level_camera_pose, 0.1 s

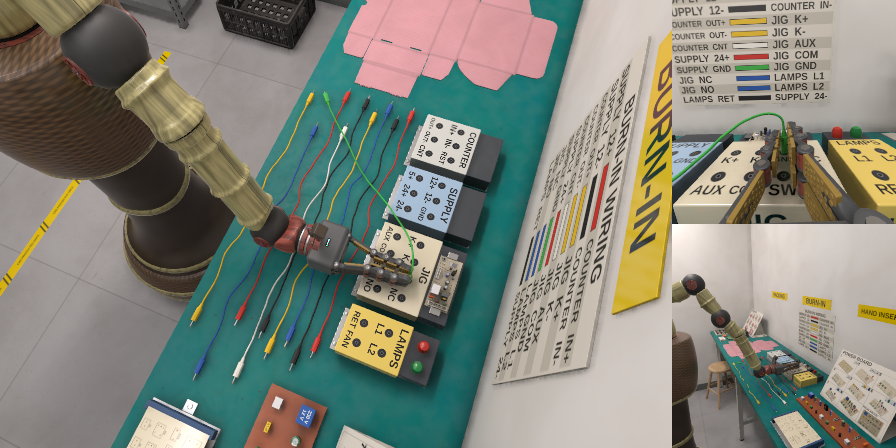R 89 817 241, 93 2 -36, -36 -1 -93, 10. Base. Camera 895, -4 92 39, 100 5 0
R522704310593502464464499407010 B500500500

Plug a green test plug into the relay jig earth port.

R522704310593502464464499407025
